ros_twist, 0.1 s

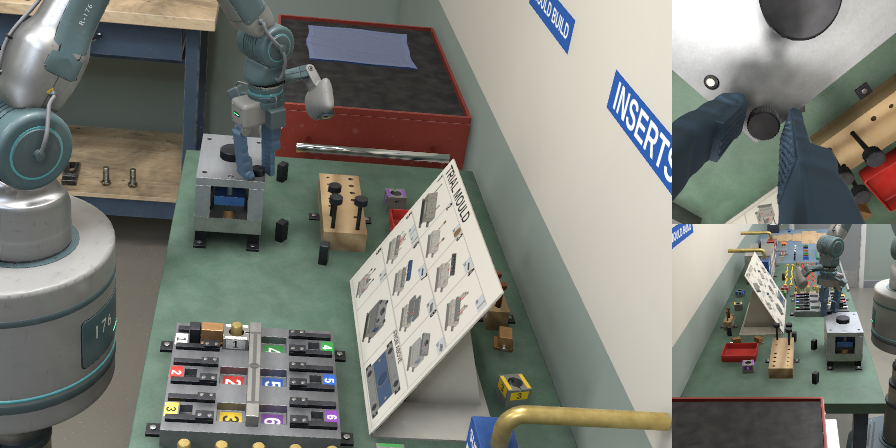R 334 378 156, 6 6 -100, 70 71 8, 32. Base. Camera 658 -1260 967, -10 87 -48, 98 17 11

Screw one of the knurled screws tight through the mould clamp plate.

twist: {linear: {x: -0.030, y: 0.013, z: 0.000}, angular: {x: 0.02, y: -0.03, z: 2.25}}
gripper: {position: 0.032}
cmd_vel: {linear: {x: 0.000, y: 0.000}, angular: {z: 0.00}}
